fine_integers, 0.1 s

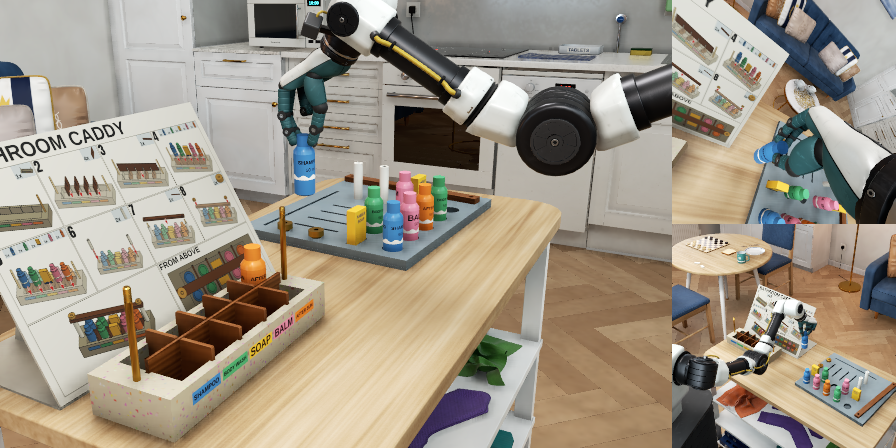R 671 -393 217, 0 0 -100, 88 -48 0, 14, tips 15 32 125, 24 60 126, 6 60 125, -11 43 56, -22 42 51. Base. Camera 477 641 429, 13 -94 -32, -99 -14 -1
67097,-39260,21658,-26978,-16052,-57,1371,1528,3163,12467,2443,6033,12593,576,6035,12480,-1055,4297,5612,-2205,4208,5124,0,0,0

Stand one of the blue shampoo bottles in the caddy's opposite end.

67097,-39237,21697,-26987,-16055,-44,0,1721,4495,12073,2249,5231,12327,559,5542,12250,-1077,4328,5603,-2147,4170,5148,1,-1,984
